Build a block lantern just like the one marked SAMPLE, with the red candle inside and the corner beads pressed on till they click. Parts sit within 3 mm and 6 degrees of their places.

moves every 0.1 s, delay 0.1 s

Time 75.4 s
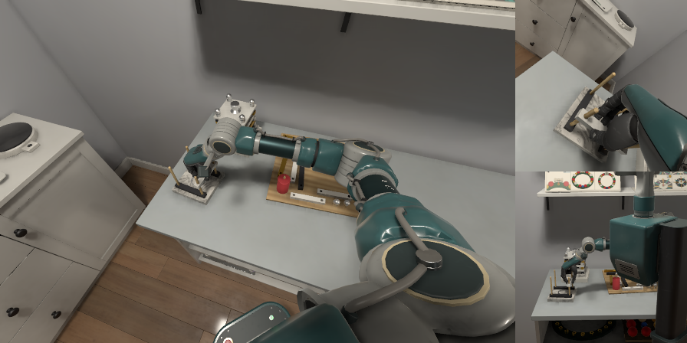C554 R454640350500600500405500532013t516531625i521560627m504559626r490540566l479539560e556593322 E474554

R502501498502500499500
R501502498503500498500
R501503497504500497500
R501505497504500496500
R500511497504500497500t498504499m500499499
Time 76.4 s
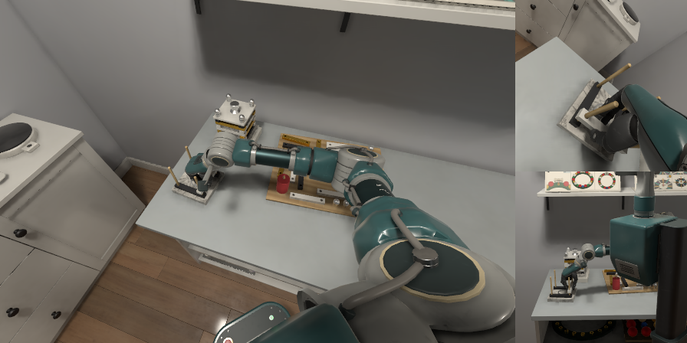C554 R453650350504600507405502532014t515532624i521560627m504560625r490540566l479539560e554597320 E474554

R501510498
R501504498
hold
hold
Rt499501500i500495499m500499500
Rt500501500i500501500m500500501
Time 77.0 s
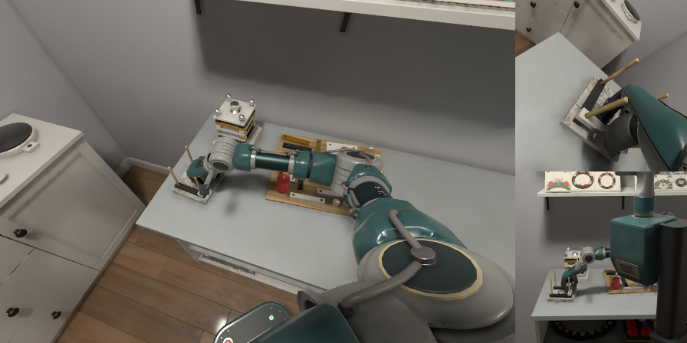C554 R453653350504600507405501532013t515532624i521561627m505560625r490540566l479539560e554598319 E474554

Rt500499500m500501500
Rt500499500i499502500m500502500
Rt500498500i499502500m500502499
Rt500497500i499502500m500503500
R500500498t500494500i500511499m500507500
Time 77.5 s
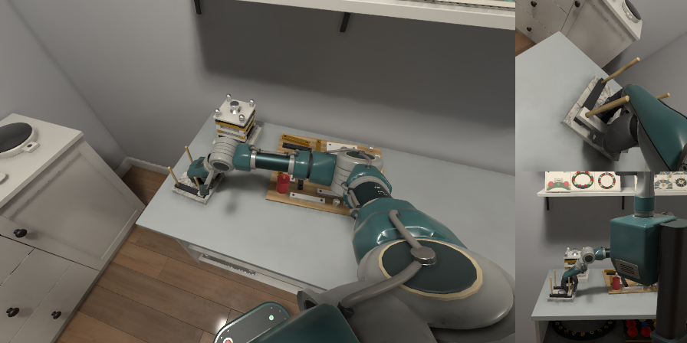C554 R454653350504600507405502532019t515530624i520564628m504563625r490540566l479539560e554598319 E474554

Rt500496500i502507498m501506500
Ri503504498m501503500
Ri503498499m501500500
Rm501500500
Rm501500500
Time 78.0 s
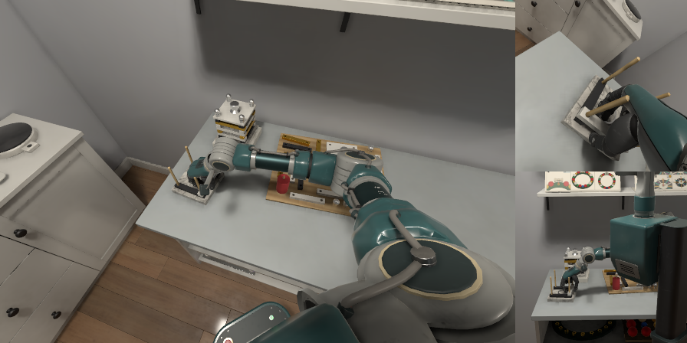C554 R454653350505600506405502532029t515525624i523570626m505568625r490540566l479539560e554598319 E474554

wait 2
R499492499
R499477499
R499460499
R499448500e503478512
R500443500
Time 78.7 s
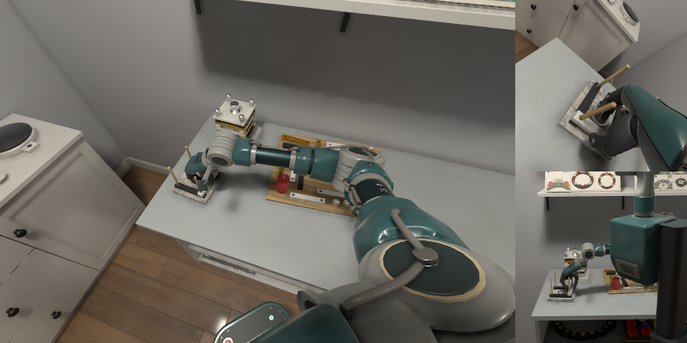C554 R454645350504600507405502532028t515525624i523569626m506568625r490540566l479539560e554596321 E474554

R501442500
R508450498499495500500
R521464498498488500500
R532482496498483500500
R536497496498481500500
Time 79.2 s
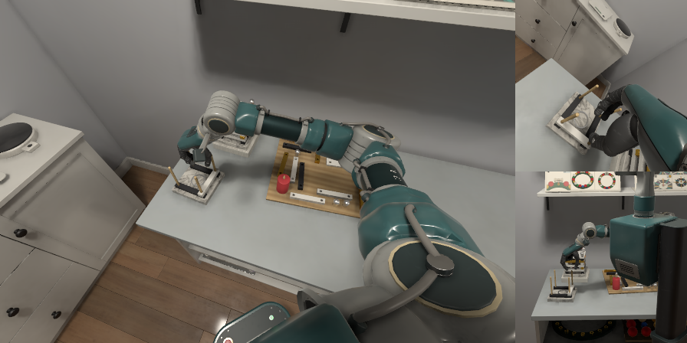C554 R458619350504600507403502525028t515525624i523569626m506568625r490540566l479539560e559584325 E474554

R536506495498480500500
R535510496498480500500
R535510496498481500500
R536510496497481500500
R537510496498480500500
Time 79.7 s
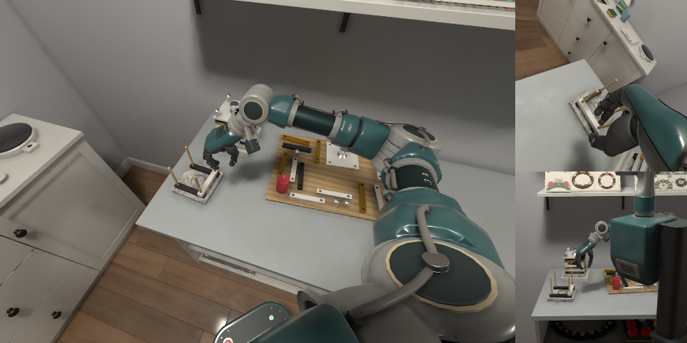C554 R476621348501600505401502490028t515525624i523569626m506568625r490540566l479539560e573581320 E474554

R536511495498480499500
R536511495498480499500
R536511495498480500500
R536512495499480500500
R536512495499480499500
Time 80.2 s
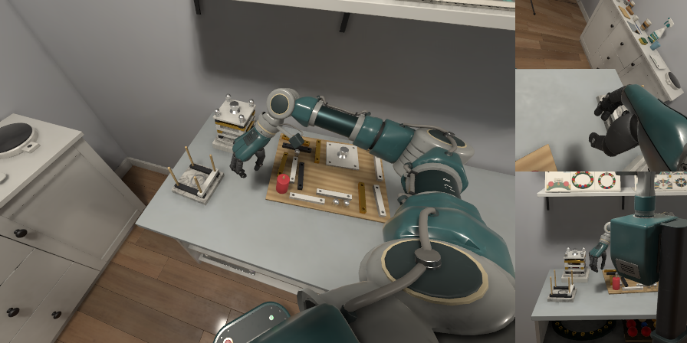C554 R494627346500600501410501456028t515525624i523569626m506568625r490540566l479539560e582579315 E474554

R536512495499480499500
R535512495499480499500
R535512495499480500500
R536513495499480500500
R536513495500480499500
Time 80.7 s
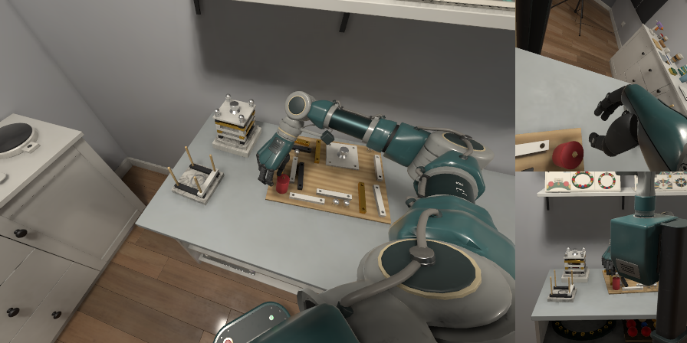C554 R513633344500600500431500427028t515525624i523569626m506568625r490540566l479539560e587578311 E474554

R536514495500480499500
R536514495500480499500
R536514495500480500500e506494497
R536513494500480500500
R536513495500480499500
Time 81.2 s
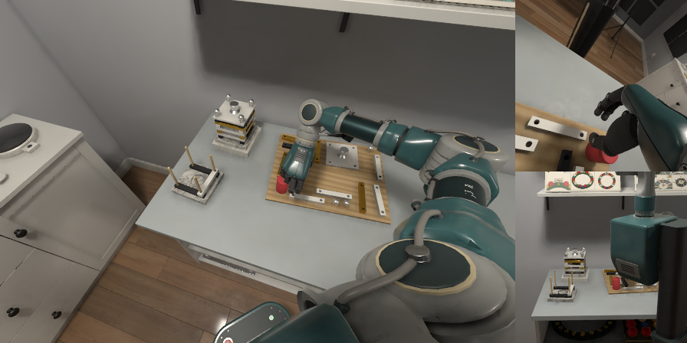C554 R532640342500600500461500408028t515525624i523569626m506568625r490540566l479539560e591576309 E474554

R530517495500483499500
R520523497500489499500
R510521497500494499500
R503511498
hold
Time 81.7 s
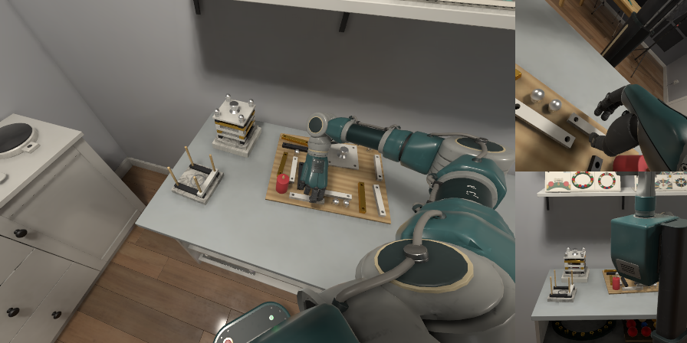C554 R545650340500600500485500401028t515525624i523569626m506568625r490540566l479539560e592576307 E474554

hold
R500508498
R500517498500501500500
R500520497
R500515498
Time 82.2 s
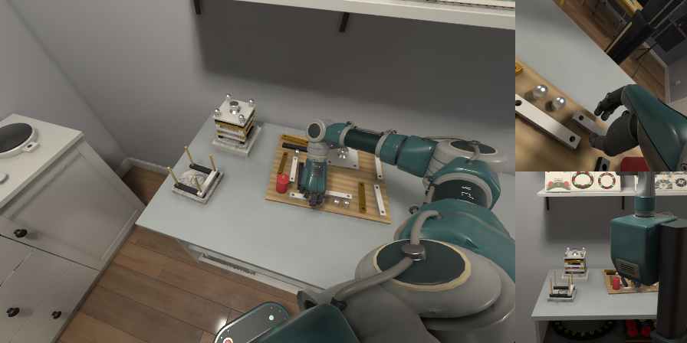C554 R545655340500600500485500401028t515525624i523569626m506568625r490540566l479539560e591578307 E474554

R500508498
hold
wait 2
Rt501509500i498492500m498491500
hold
Ri498491500m498491500
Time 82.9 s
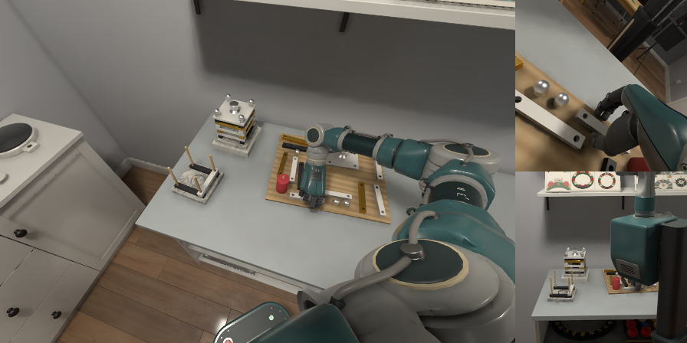C554 R545659340500600500485500401026t515527624i523567626m506567625r490540566l479539560e590580307 E474554

hold
Rt500506499i499492498m499495499
Rt501509498i499490497m500494498
Rt501512497m500493497
Rt501515496m501493497
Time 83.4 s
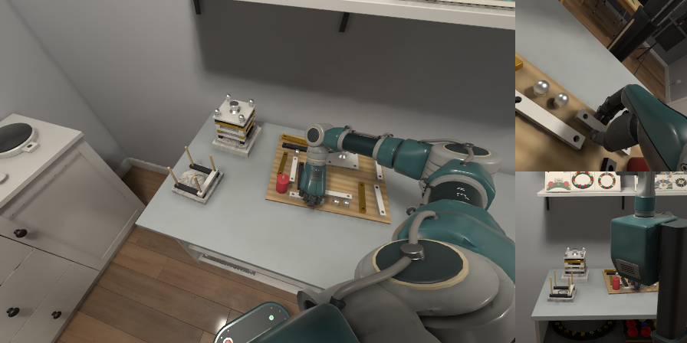C554 R545658340500600500485500401014t515530625i521560626m503559626r490540566l479539560e590580307 E474554

Rt502519495
Rt502521493m501494497
hold
hold
R499485499t498503499m500499499
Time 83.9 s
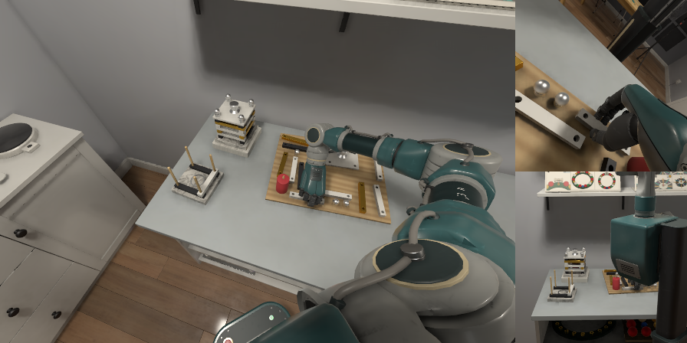C554 R545658340500600500484500401013t516532625i521561626m504559626r490540566l479539560e590580307 E474554

R498469499t498504499m500498499
R493455501500502500500t498506498m500497498
R486450502500504500500t501511497m500496498
R474452504500507500500t502515496m500495498
R463460505500509500500t504519495m500494498
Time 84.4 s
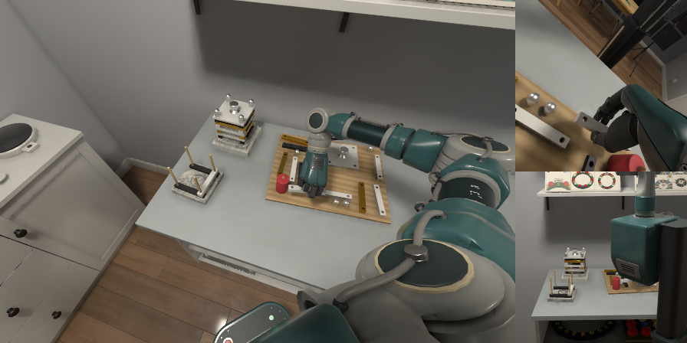C554 R542643341500600500482500402014t513530625i521558626m504559625r490540566l479539560e593574307 E474554

R453470507500511500500
R448478508500513500500e477506518
R445483508500514500500
R445485507500515500500
R445485507501516501500
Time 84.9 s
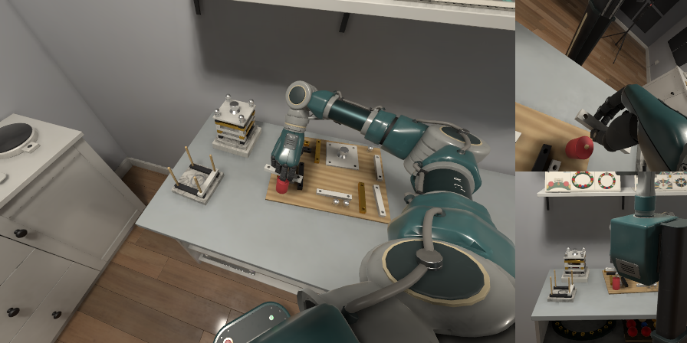C554 R520628345501600500463500407013t515532625i521560626m503560626r490540566l479539560e583577315 E474554

R446485508501517501500
R447486507501518501500
R448487507500519500500
R451488507501520500500e476502511
R454489506501520500500e479499510
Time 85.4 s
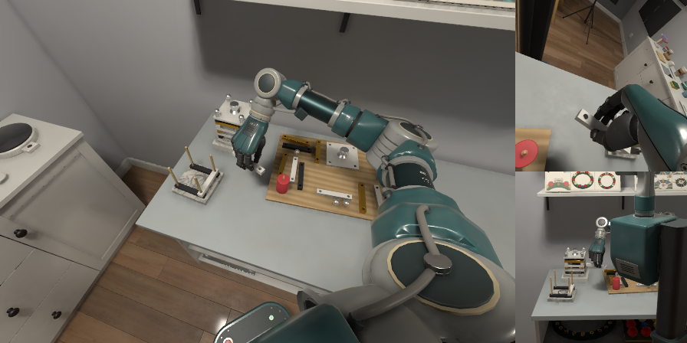C554 R492621349501600500436500423013t515532625i521560626m503560626r490540566l479539560e568581323 E474554

R458491505501520501500
R460491505501520501500
R462492505501520501500
R464493505501519500500
R465494504501519500500
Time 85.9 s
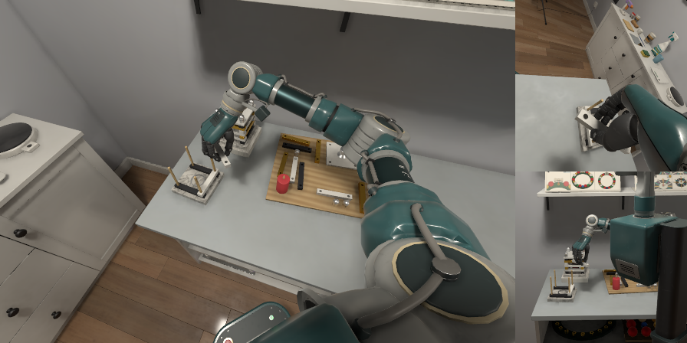C554 R471615353500600500413500450013t515532625i521560626m503560626r490540566l479539560e558580327 E474554

R466493504501519500500
R467493504501520501500
R467493504500520501500
R467494503500520501500
R467493504501519500500
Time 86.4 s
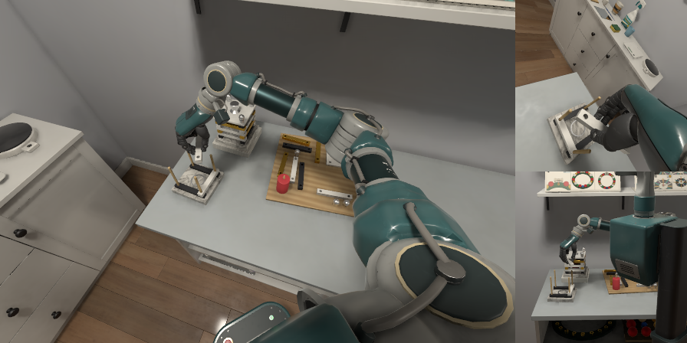C554 R453612356500600499401500483013t515532625i521560626m503560626r490540566l479539560e548580329 E474554

R468494504501519500500e479495504
R467494504501519500500e477493504
R468500503501519500500
R470507502501518500500
R479518501501513500500
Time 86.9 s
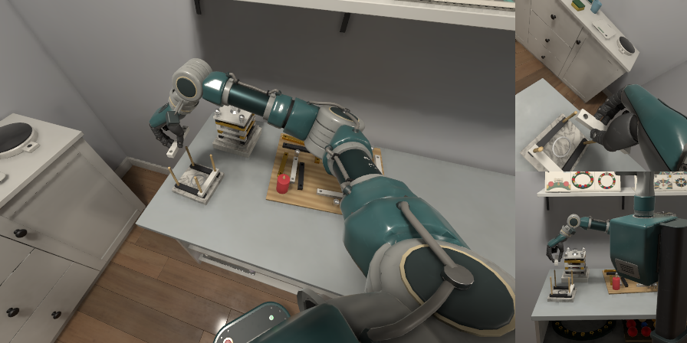C554 R437611359500600499401500517013t515532625i521560626m503560626r490540566l479539560e537578331 E474554

R489524500501507501500
R497518499
hold
R500500498500500500500
hold
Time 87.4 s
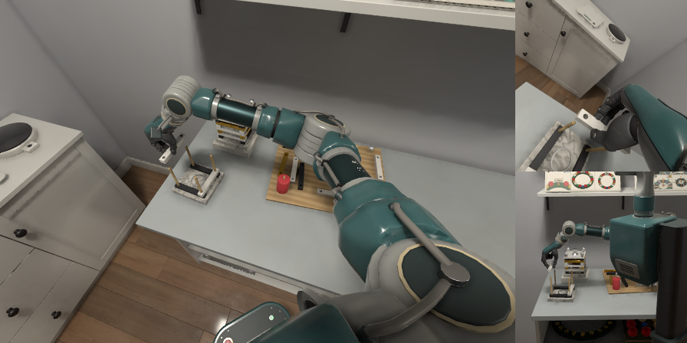C554 R431618360499600500404500530013t515532625i521560626m503560626r490540566l479539560e532582330 E474554

hold
R500499499
R500503499500501500500
R500511498500502500500
R500518497500502499500
R500518497500502499500
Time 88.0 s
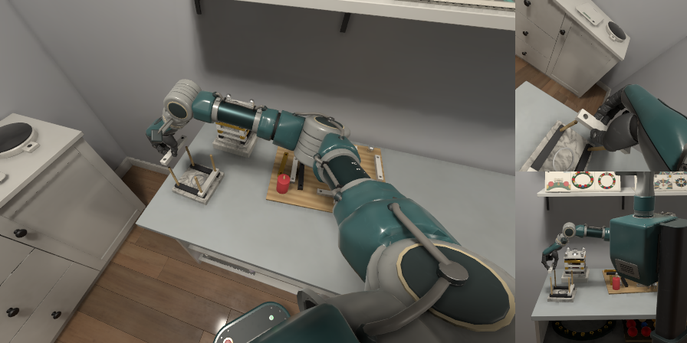C554 R431622359500600499405500531013t515532625i521560626m503560626r490540566l479539560e532583330 E474554

R500514498
R500510499
R500507499
R500506498
R500504498
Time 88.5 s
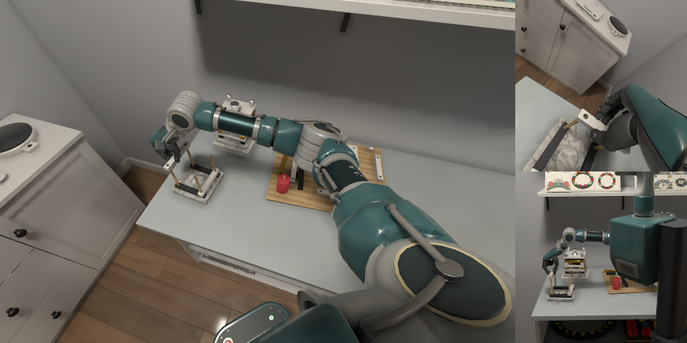C554 R431628359500600499406501533013t515532625i521560626m503560626r490540566l479539560e532586329 E474554

hold
hold
hold
R500506498
R500513498
R500519498
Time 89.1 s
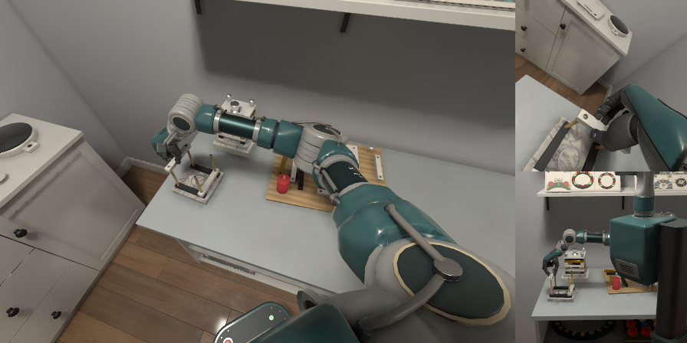C554 R431630359500600499406501533013t515532625i521560626m503560626r490540566l479539560e532587328 E474554

R500521499t500504499m501498499
R500522498t500505498m501496498
R500521498t500508497m501495498
R501521498t500511497m501494498e498506497
R501522498t501514496m501493497e498506497
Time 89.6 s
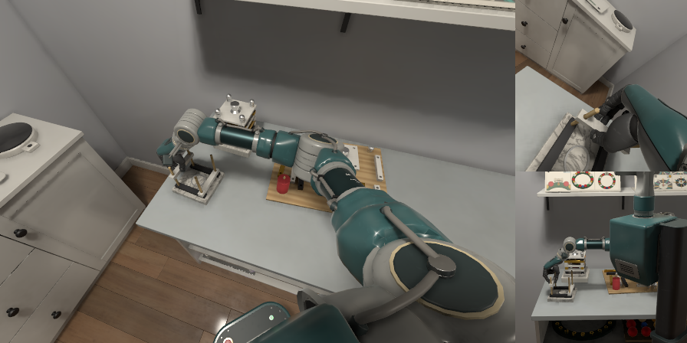C554 R431641359500600499406501533014t515531625i521560626m504559625r490540566l479539560e532591326 E474554

R501522498t501517495m500493497
R501521498
R501518498
R501515498t499504500m499499500
Rt499506499m499498499
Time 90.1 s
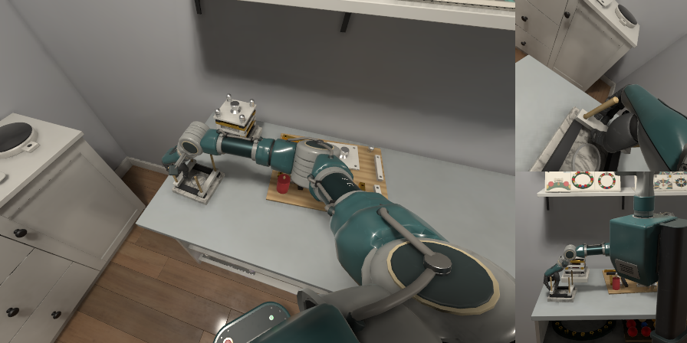C554 R431651359500600499406500533013t515532625i521560626m504559626r490540566l479539560e531595324 E474554

R501504498t499508499m499497499
R501501498t500511497m500495498
Rt501514496m501494497
Rt501511497i500493498m501495498
Rt500503499i500498499m500498499
Rt500499500i500501500m499501500
Rt500498500m499501500
Rt500497500i499501500m500502500
Rt500497500i499502500m500502500
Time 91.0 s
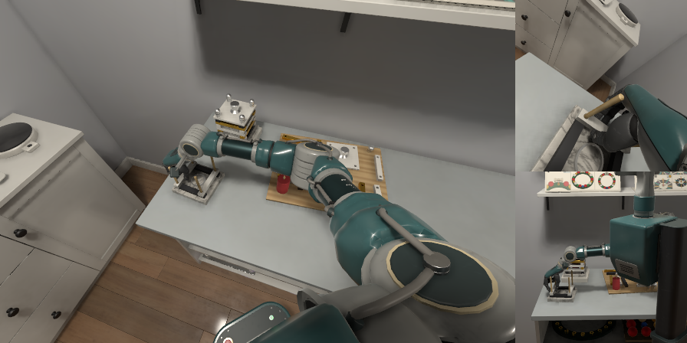C554 R431652359500600499406500533016t514530625i521562626m503561626r490540566l479539560e531596324 E474554

R500497499t500495500i500505500m500506500
R499484499t500495500i502508499m502507500
R499467499i503505499
R499453499t501499499i503502499m503502499
R499445500
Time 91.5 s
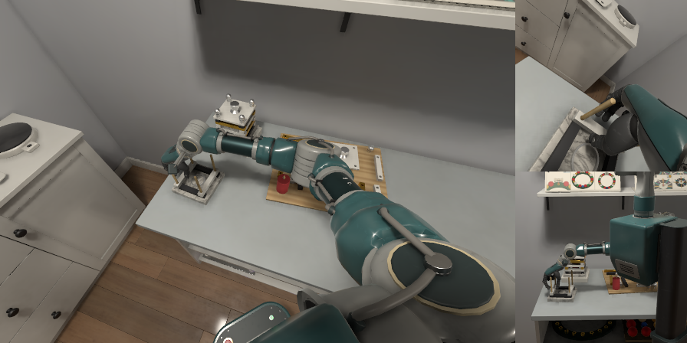C554 R432647359500600499406501533030t514524625i522569626m504569626r490540566l479539560e531594325 E474554

R499442500i501499500e501474512
R499441499e500472512
R500441500
R502442501500501500500
R510445505500505500500
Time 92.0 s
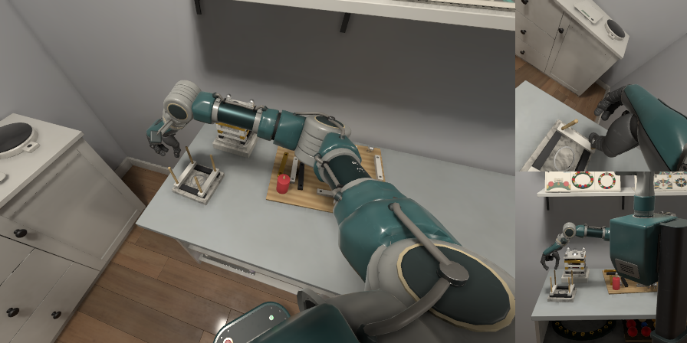C554 R432618359500600499406500533029t515525624i524569625m506569625r490540566l479539560e533581330 E474554

R520451510500509500500
R532465517500514500500
R540481521500518500500
R545497523500520499500e534495498
R545508523500520499500e534498496
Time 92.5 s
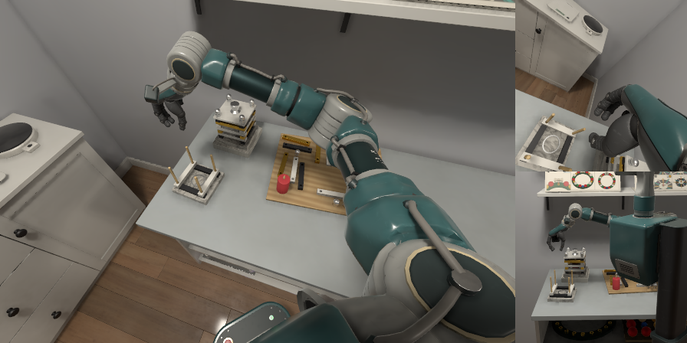C554 R444597366499600500413500550029t515525624i524569625m506569625r490540566l479539560e541572333 E474554

R545513523500520499500
R545515523500520500500
R546515523501520500500
R546516523501519499500
R545516523501519499500
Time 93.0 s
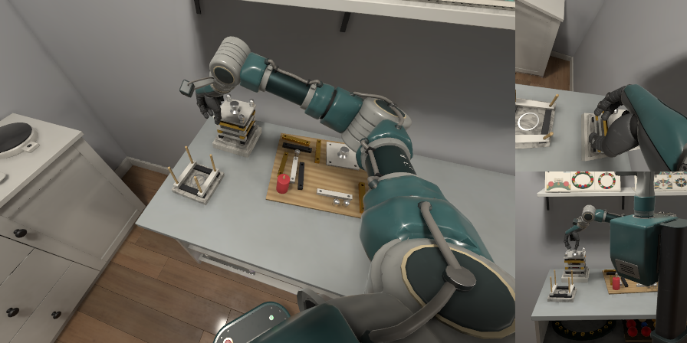C554 R468603379500600500437500577029t515525624i524569625m506569625r490540566l479539560e558573329 E474554

R545517523500520499500
R546518523500520500500
R546518523501520500500e519500491
R545518523501520499500e516500492
R545519523500520499500e513501493
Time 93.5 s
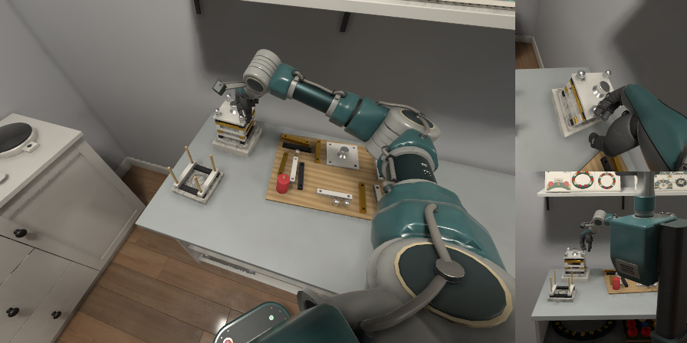C554 R491612391500600500468500595029t515525624i524569625m506569625r490540566l479539560e569575324 E474554

R545519523500520499500e510503494
R546519523501520500500e509503494
R546520523501520499500e506503495
R545521522501519499500
R542527521500518499500
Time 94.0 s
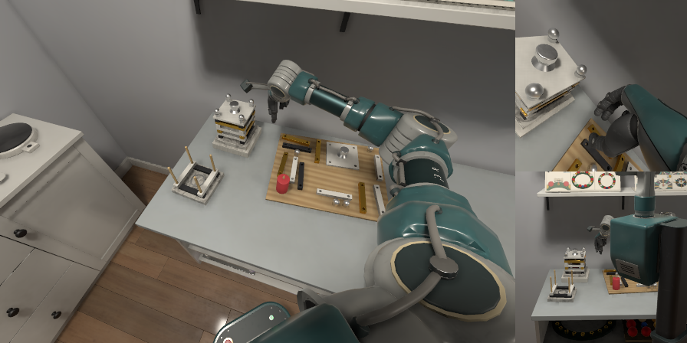C554 R515622404500600500503500600029t515525624i524569625m506569625r490540566l479539560e574576321 E474554

R539534519500517500500
R529542513501513500500
R519547508501509499500
R509544502
R502534500
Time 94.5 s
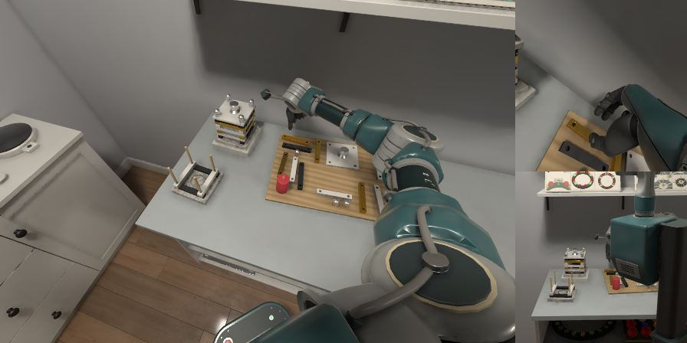C554 R532641413500600500529500596029t515525624i524569625m506569625r490540566l479539560e572582320 E474554

R500519498501500500500
hold
hold
hold
hold
